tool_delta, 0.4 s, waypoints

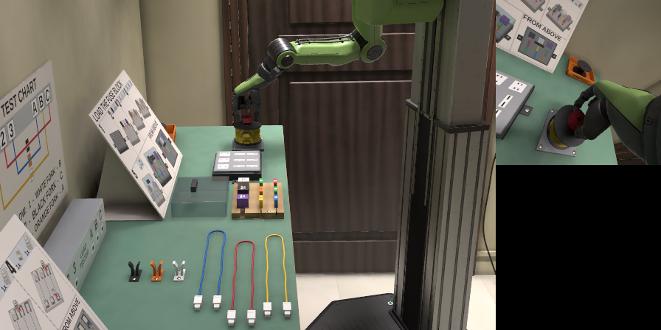R -16 634 1974, 0 100 0, -96 0 27, 13, tips 3 26 125, 26 65 125, 7 45 69, -10 42 61. Base. Camera 1527, -1 37 93, 100 2 0

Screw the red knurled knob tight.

R500500500500500500489t515513496i491490496m500500499r500500501 B500500500
